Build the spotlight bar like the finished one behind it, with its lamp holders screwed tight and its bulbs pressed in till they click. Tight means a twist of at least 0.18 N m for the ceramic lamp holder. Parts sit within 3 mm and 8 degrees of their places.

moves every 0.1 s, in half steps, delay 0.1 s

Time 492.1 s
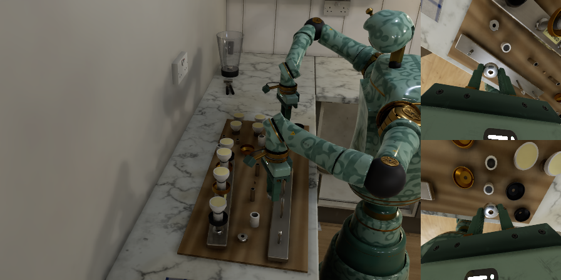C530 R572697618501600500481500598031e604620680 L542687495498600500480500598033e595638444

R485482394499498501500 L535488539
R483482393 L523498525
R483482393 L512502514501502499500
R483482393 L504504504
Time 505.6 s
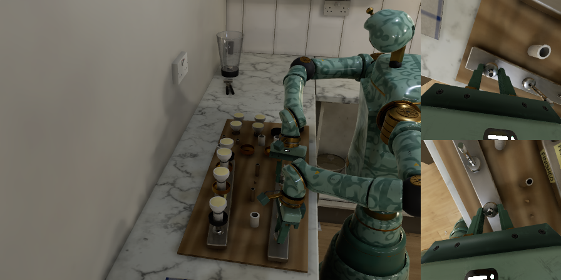C530 R559708530491595472407502536031e582639615 L545714476482598500500500600033e614646436

R499540499 L500514500
R500530500 L500506500500500500515
R499516501
R500508500500500500517
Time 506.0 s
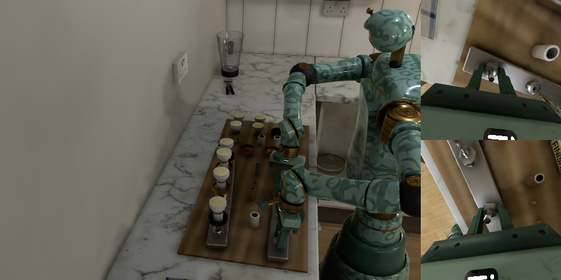C530 R559717530491595471407501536030e582645614 L544718476482598500500500600038e613646436

hold
hold
hold
hold
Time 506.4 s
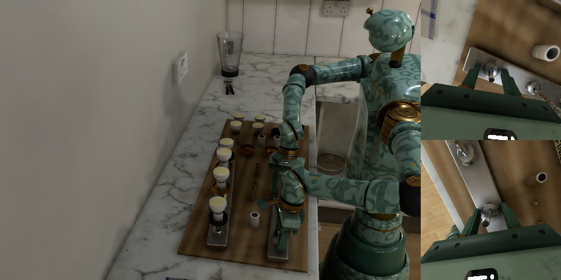C530 R559718530491595471407501536047e582646614 L544718476482598500500500600048e613646436

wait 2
R500472500500502500500 L500474500
R500442503500506500500 L500448503499500499500
R496422510500512500500 L499428516500500497500
R491410519503516500500 L494422536500500494484
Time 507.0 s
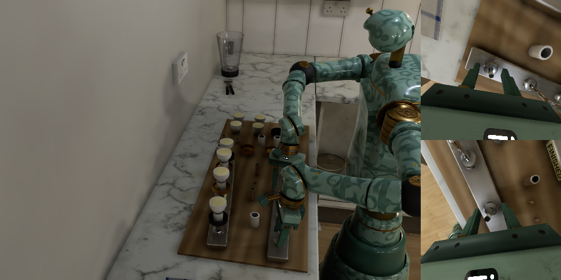C530 R559714530490595472407502537047e582641615 L544714476482598500500500600048e614646436

R482408536504518498500 L484436563500500492500
R474416553503518497485 L477456585500500492500
R464440576501518499500 L475476598498500493500e409478540
R458466593501518499500e503470566 L474490602498500493500e408472550
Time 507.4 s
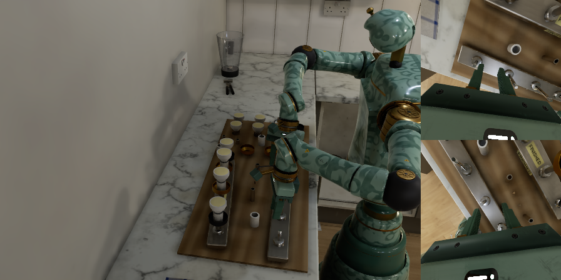C530 R555693538487596475413501550036e582628621 L541698489487599500500500600032e602643440

R456492599503518497500 L474500602501500493500
R454510600503518497500 L474508602501500493500
R454518600504518498500 L474514602501500493500
R454520600504518498500 L477518600501500493500
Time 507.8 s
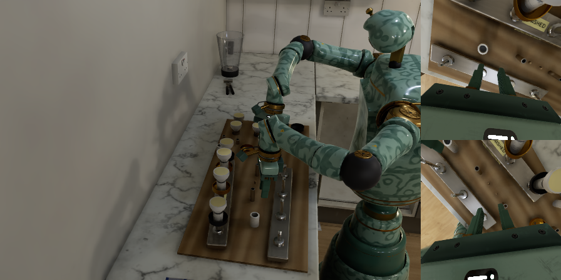C530 R544690559485597478421502561032e583625636 L536698512493600500500500600032e582639453

R456520599503518497500 L482522582501500496500
R456520599503520497500 L486526558501500496500
R457522597503520497500 L492524534
R457520597504518498500e511510541 L496520516
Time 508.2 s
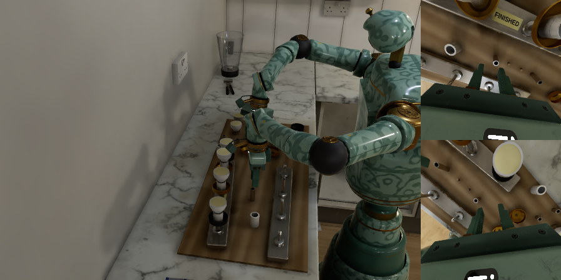C530 R534694581484597483431502572032e584629649 L531703530498600500500500600032e569639468

R456520599504518498500 L499512504
R456520599501518499500 L501506501
R457522597501518499500
R457522597503520497500 L501500499
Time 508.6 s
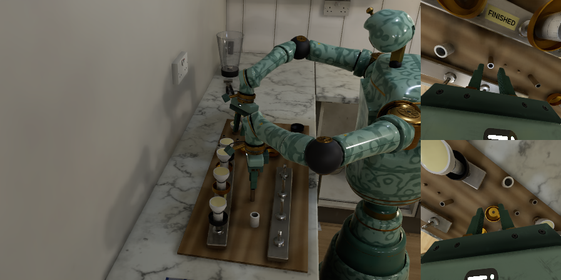C530 R523699603484598486442501581032e586633658 L531706532498600500500500600032e568640470

R458528596503520497500
R461534590501518499500
R466538573501514499500
R476540551503512500500
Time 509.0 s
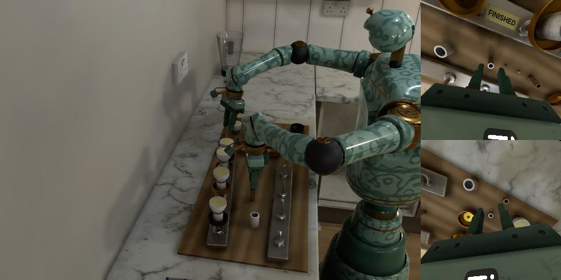C530 R513706624484598490454502589032e587639661 L531707532498600500500500600032e568640469

R489534526503508500500
R497524509501504501500
R499514501501502501500
R500506500500502500500
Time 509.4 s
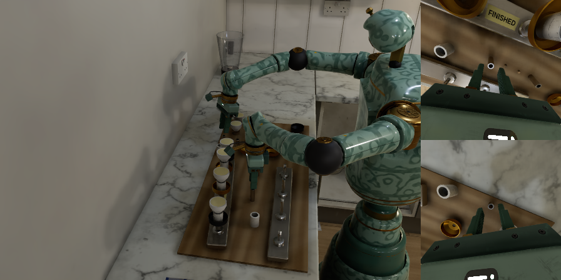C530 R510713631484598492460501592032e586645660 L531707532498600500500500600032e568640469

hold
hold
hold
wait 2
R503498500
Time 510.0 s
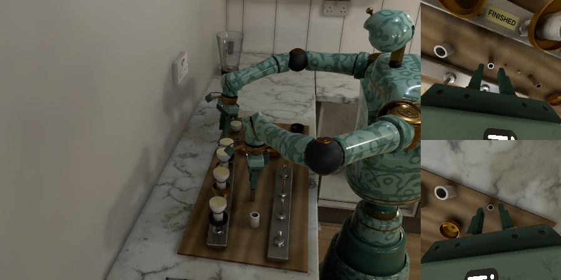C530 R510714631484598492461501592032e586645659 L531707532498600500500500600032e568640469

hold
hold
hold
R501518499 L500524500
R500538497e494516489 L500546500
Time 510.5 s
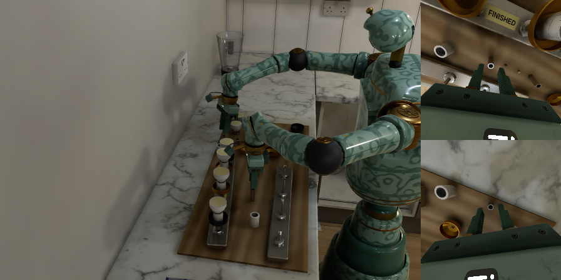C530 R510714631484598492461501592032e586645660 L531707532498600500500500600032e568640469

R500538497 L500548500
R500526500 L501536499
R503516500 L503520500500500500500
R501508499 L503508500
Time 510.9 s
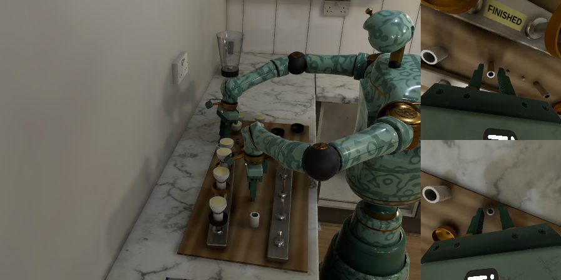C530 R510722631484598492461501592032e586649658 L531716532499600500500500600032e567645470

hold
L500500500
R501498501500500500468 L501500501500500500468
hold
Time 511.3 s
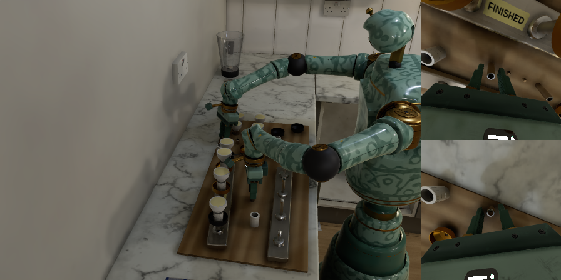C530 R510723631484598492461501592032e585650658 L531717532499600500500500600032e567646470

hold
R501500499
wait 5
R501502499
hold
hold
L500478500
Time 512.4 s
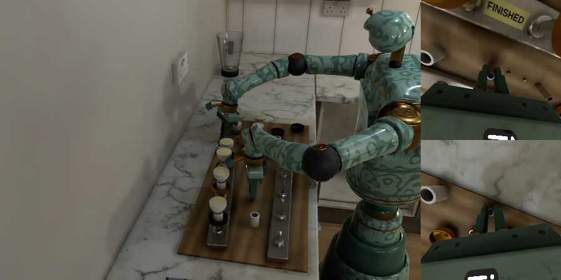C530 R510723631484598492461501592015e586650658 L531717532499600500500500600015e567646471

L501454499
L506436494
L508424488
L518422476
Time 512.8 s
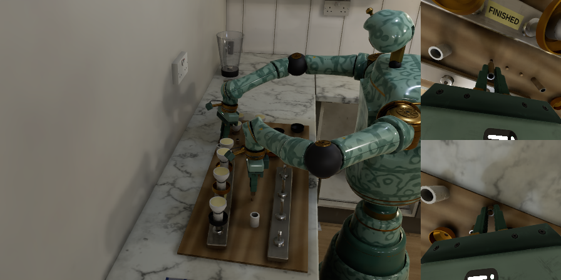C530 R510723631484598492461501592015e586650658 L531709532498600500500500600015e568642469

L529426461
L538436448
L544446440
L547456437
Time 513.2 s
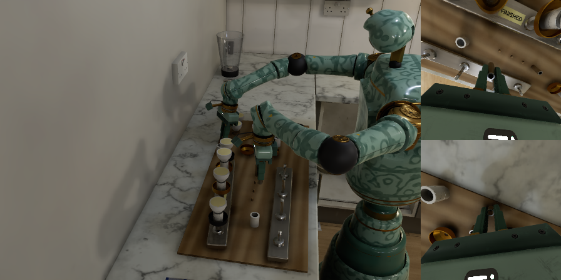C530 R510723631484598492461501592015e586650658 L537693524498600501500499600015e575634461

L548462435500500497500
L544470442
L534480453
L523492467
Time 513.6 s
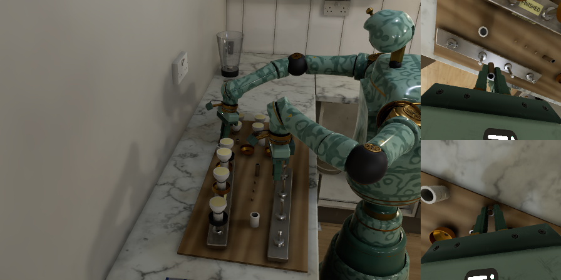C530 R510723631484598492461501592015e586650658 L547684510499600501500499600015e588634449

L517500480
L508506488
L503506497
hold
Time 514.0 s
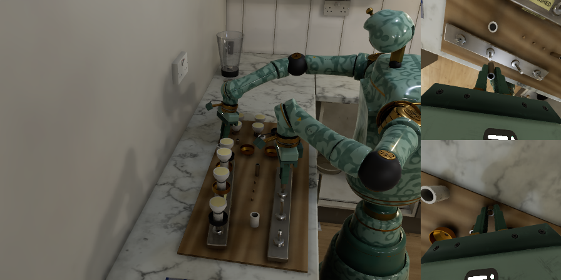C530 R510723631484598492461501592015e586650658 L551684505499600500500500600015e593635445

L500500500
hold
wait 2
L500514500
L501528499
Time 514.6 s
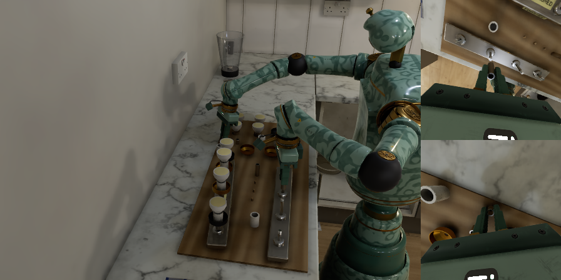C530 R510723631484598492461501592015e586650658 L550684504499600500499500600015e593635445

L501530499
L501526499
L500522500499500501500
L500520500
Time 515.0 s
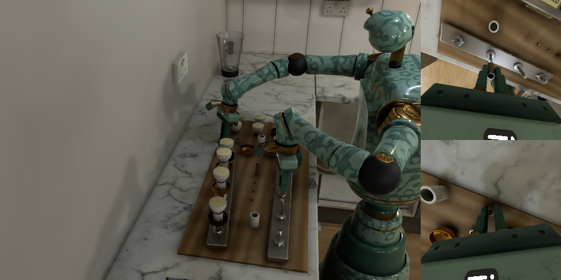C530 R510723631484598492461501592015e586650658 L550691504499600500500500600015e593638445

L500516500
L501512499
L501506499
L500502500
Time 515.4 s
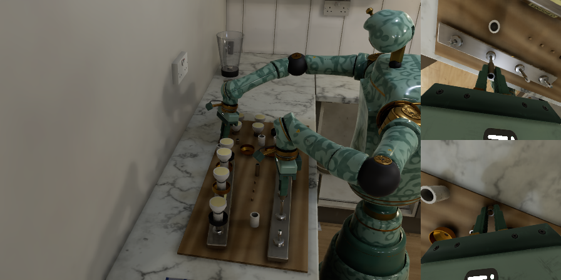C530 R510723631484598492461501592015e586650658 L550694504499600500500500600015e593639445

hold
hold
L500516500
L500536500
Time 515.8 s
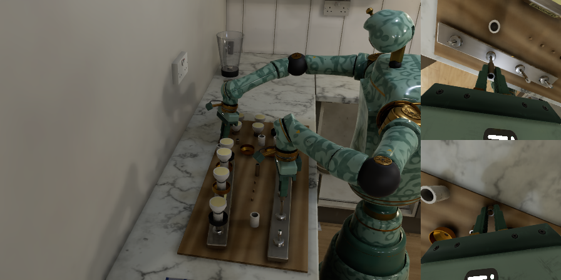C530 R510723631484598492461501592015e586650658 L550695504499600500500500600015e593639445

L500548500
L500552500
L500544500
L500532500
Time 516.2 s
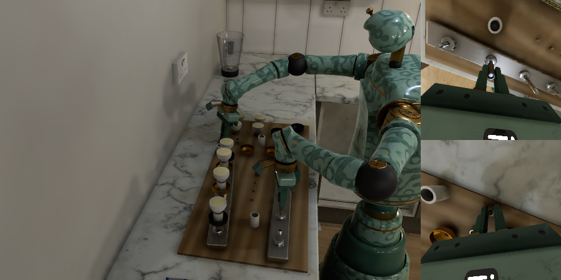C530 R510723631484598492461501592015e586650658 L550706504499600499500501600015e592642445

L500518500
L500508500500500500515
hold
hold
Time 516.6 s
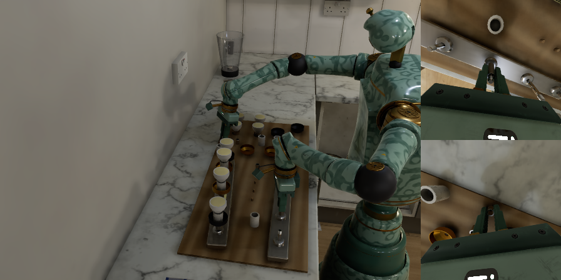C530 R510723631484598492461501592015e586650658 L550710504499600500500500600028e592643445

hold
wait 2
R501478499 L500476500500502500500
R504454496 L499450501501508501500
R514434483 L495434509502518507500
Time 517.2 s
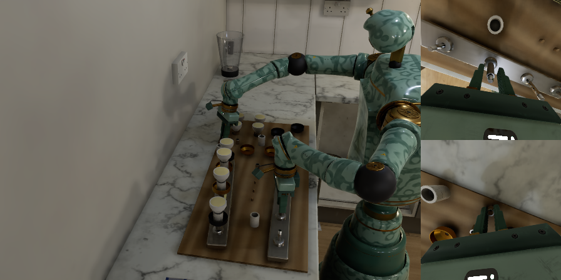C530 R510721630484598492461501592015e586649658 L550708504499600500500500600030e592643445

R527432465 L488426519502526510500
R540440447 L477428536500530511500e475470518
R549454434 L466436550502532513500e462468528
R553468427500500500500 L458444562503534511500e457474534
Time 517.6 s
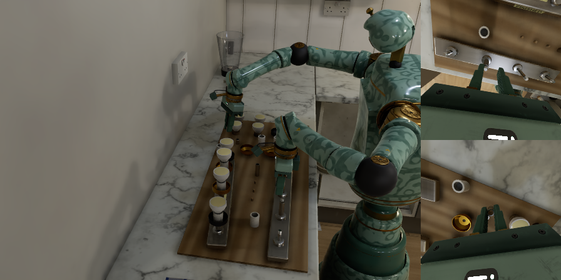C530 R516707623484598492461501592015e587639662 L547692509492600501518500598030e591638447

R556478421e501478496 L455454568505534513500e453478541
R558482419e497464480 L452466570505534513500
R558486419e497456472 L452470573506534511500
R558488419 L452472576507534513500
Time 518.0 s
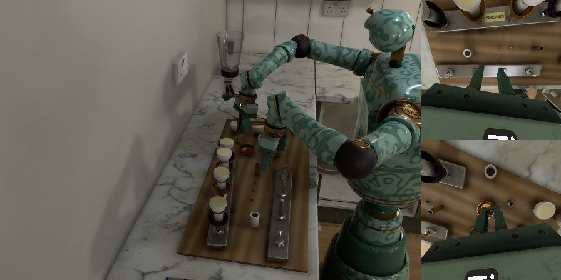C530 R528702606484598492461501592015e588630660 L537682523484598507543501590030e580633455

R558488419 L452474576507534513500
R558488419 L458478567507530510500
R558486419 L464484555509524508500
R558486419 L475494537507518507500
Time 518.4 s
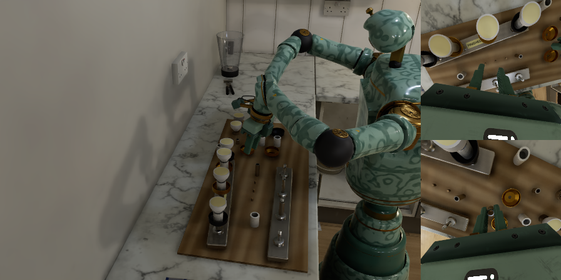C530 R541700589484598493461501592015e587623652 L527676540480597516565501576030e571632466

R559488418 L486500523504512504500
R559492418
R556494421 L500500503
R548498432 L501498501501500501500
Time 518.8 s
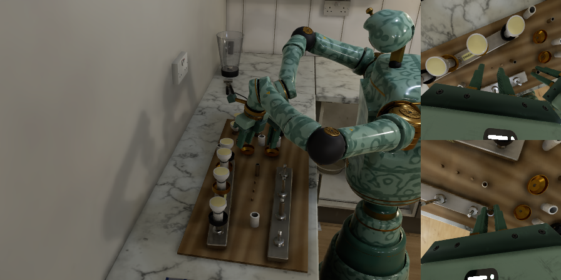C530 R554697571485599493461501592015e586618640 L523676546479595521572500570030e569633470

R538504448
R526508467 L500500500
R517512480
R508512491
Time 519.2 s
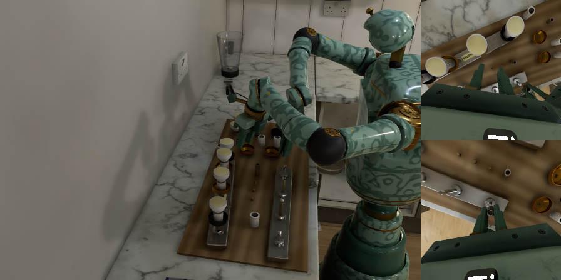C530 R563698559485599493461501592015e586616630 L523675546478595522572500570030e569634470

R501508499
hold
hold
hold
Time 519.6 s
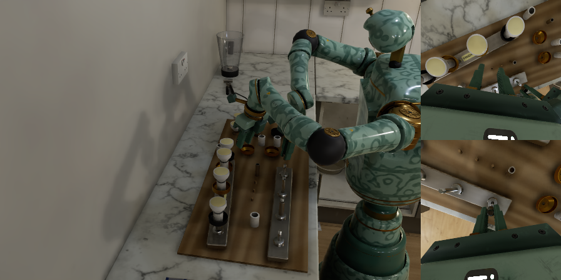C530 R564700558485599493461501592015e585617628 L523676546478595522572500570030e569634470

hold
hold
L503498500
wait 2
L501498501
hold
R501502501
R500512503
R500524503
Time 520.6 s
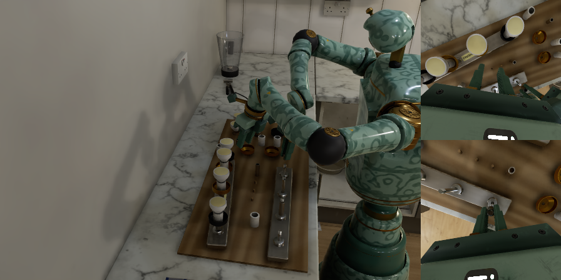C530 R564700558485599493461501592015e585617629 L523675546478595522572500570030e569633470

R501526501
R501522501
R501516501
R500512500
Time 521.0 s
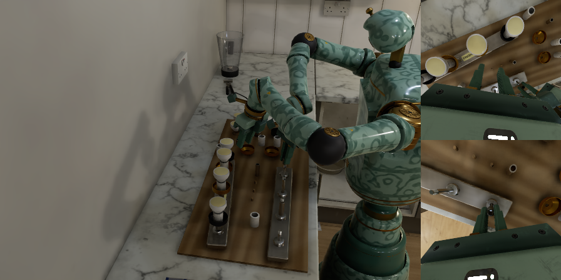C530 R564706559485599493461501592015e584620628 L523675546478595522572500570030e569633470

hold
hold
hold
hold
hold
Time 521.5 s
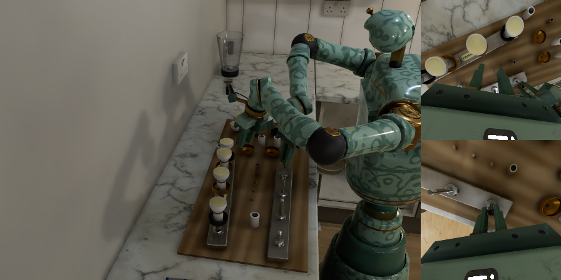C530 R564706559485599492461501592015e584621628 L524675546478595522572500570030e569633470

R500508500
R501504499
R500504500
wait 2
R499504501
R500504503
R503504503
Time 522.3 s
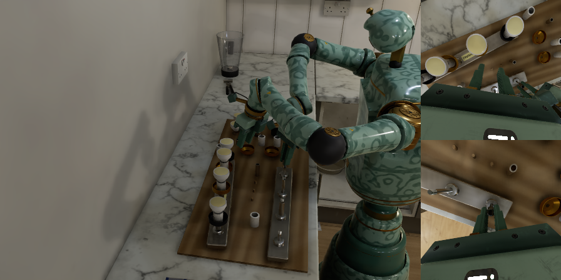C530 R564706559485599492461501592015e584621628 L524675546478595522572500570030e569633470

R503504500
hold
R503506500
R503506497
R503504497
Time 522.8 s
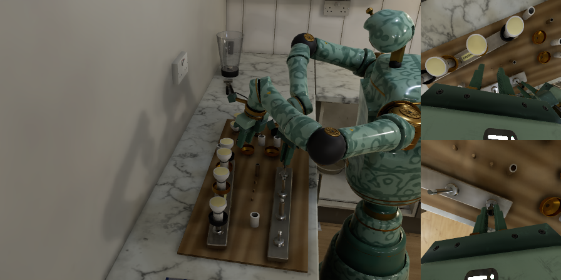C530 R564706559485599492461501592015e584621628 L523675546478595522572500570030e569633470

R501504496
R499502499
hold
R499502501
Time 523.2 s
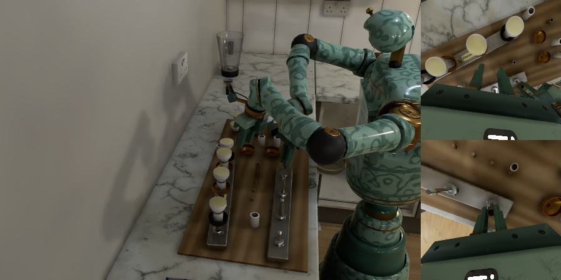C530 R564707559485599493461501592015e584621628 L523675546478595522572500570030e569633470

R499504501
R500508500
R500510500
R500512500
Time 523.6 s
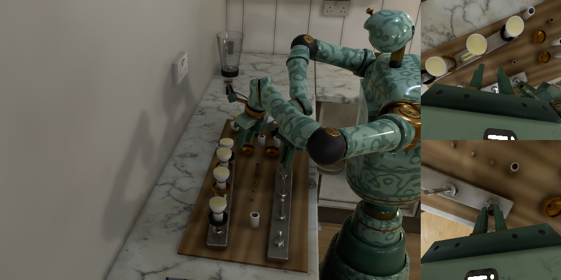C530 R564708559485599493461501592015e584622628 L523675546478595522572500570030e569633470

R500510500
R500510500
R500508500
R500508500
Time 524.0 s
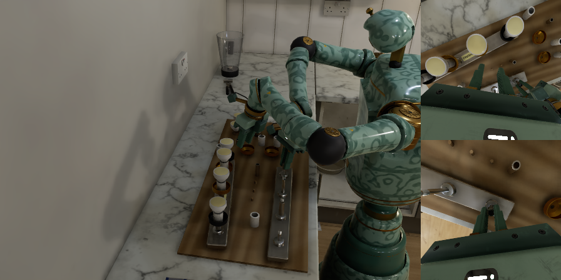C530 R564711559485599493461501592015e583623627 L523675546478595522572500570030e569633470

R500508500
R500510500501500501500
R500512500
R500512500
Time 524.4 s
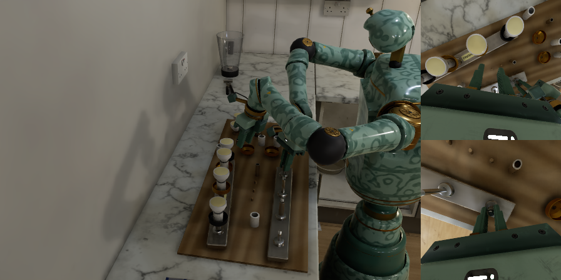C530 R564713559484599493461500592015e583624627 L523675546478595522572500570030e569633470

R500510500
R500510500
R500510500
R500510500
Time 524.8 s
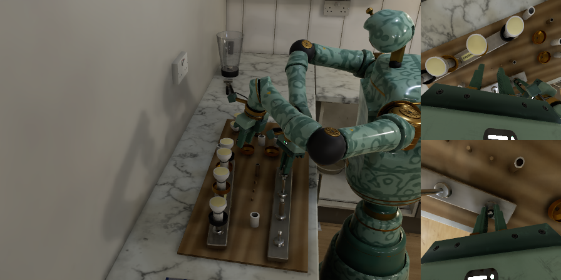C530 R564715559485599493461500592015e583626626 L523675546478595522572500570030e569633470

R500512500
R501514501
R501514501500500500500
hold
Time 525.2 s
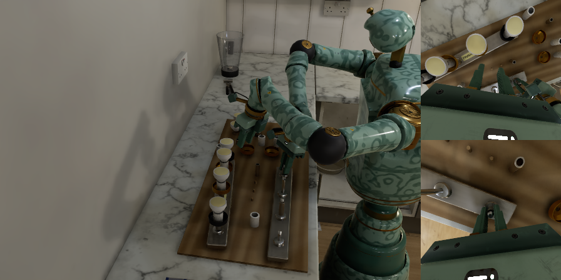C530 R564715559484598493461501592015e582626626 L524675546478595522572500570030e569633470

R501512501
hold
R500510500
R500500500500500500500
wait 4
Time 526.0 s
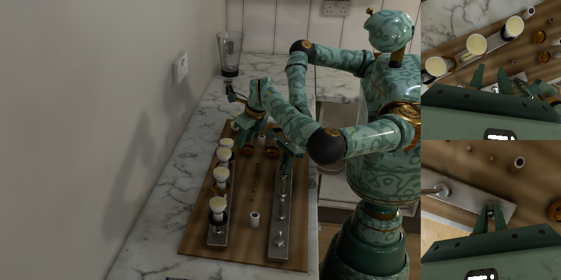C530 R564715559484598492461501592015e582626627 L523675546478595522572500570030e569634470

hold
hold
hold
R500500500500500500515
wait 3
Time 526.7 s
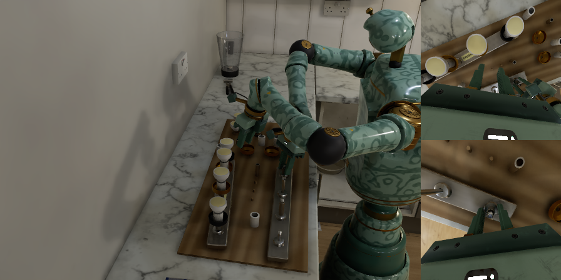C530 R564715559484598492461501592030e582626627 L523675546478595522572500570030e569633470

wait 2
R500474500
R502448504
R503434523499498501500
R505434544499494504500 L502500504500500500503
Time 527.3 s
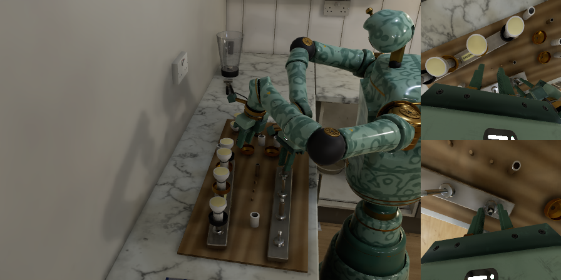C530 R564710559484598492461501592030e583623628 L523675546479595522572500570030e569633470

R507456573499492504500 L501506525
R511480596497494503500 L501512548
R512496606497494503500 L502516571
R511504607499492504500 L502518585
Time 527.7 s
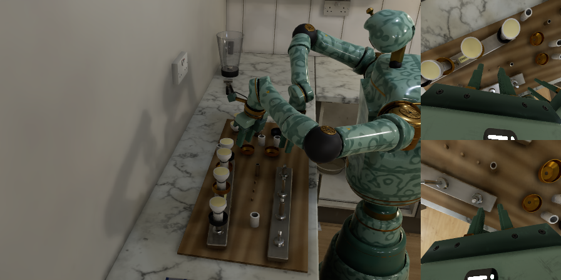C530 R565700574481598490456501590030e588615645 L523677551479595522572500570033e566634474

R512508606500492503500 L502522593
R512510606500492503500 L501522598
R511512607499492504500 L501522600
R514512607499494504500 L502522602
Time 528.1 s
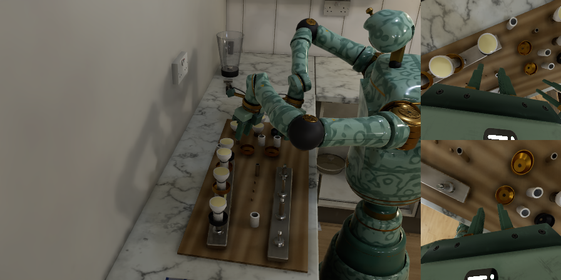C530 R567701597479597487451501587030e596618669 L524682571479595522572500570033e559634491

R515512606500494503500 L501522600
R514512602500492503500 L502522599
R511512590500494503500 L501524598
R510512576499496501500 L499526599
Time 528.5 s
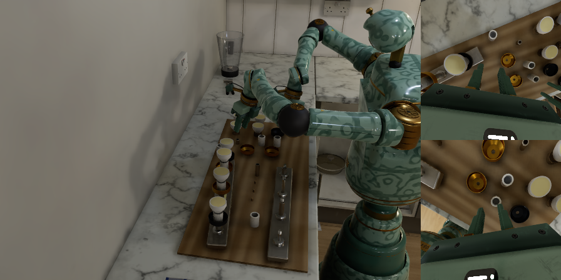C530 R569703621477596484446501584030e613624690 L524687594479595522572500570033e556636512

R507514551499496501500 L499532596
R503514528 L501540592
R502508513 L501554583
L500566569
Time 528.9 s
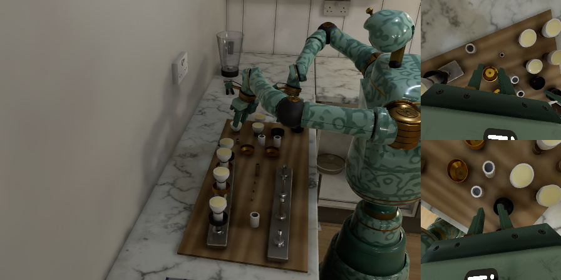C530 R571706633476595482443501582030e624630699 L524694616480596522572500570033e559642535

L501566548
L501558525
L499542510
L499526501
